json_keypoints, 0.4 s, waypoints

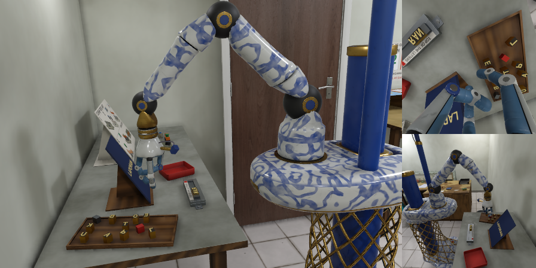R 523 -84 122, -1 -1 -100, 92 40 -1, 36, tips 0 28 103, 21 13 147, -21 13 146. Base. Camera 536 836 523, -18 -95 -27, -98 20 -5
{"arm": {"points": [524.0, -82.8, 242.3, 496.9, -95.1, 122.7, 548.4, -72.8, 122.0], "thumb": [0.0, 28.4, 102.6], "index": [21.3, 12.6, 146.6], "middle": [-21.4, 12.7, 146.4]}, "base": [0.0, 0.0, 0.000]}

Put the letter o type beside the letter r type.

{"arm": {"points": [587.0, -39.4, 182.9, 558.9, -36.9, 62.9, 614.5, -44.0, 62.9], "thumb": [0.0, 28.6, 101.9], "index": [21.7, 12.7, 146.6], "middle": [-22.1, 13.1, 146.2]}}
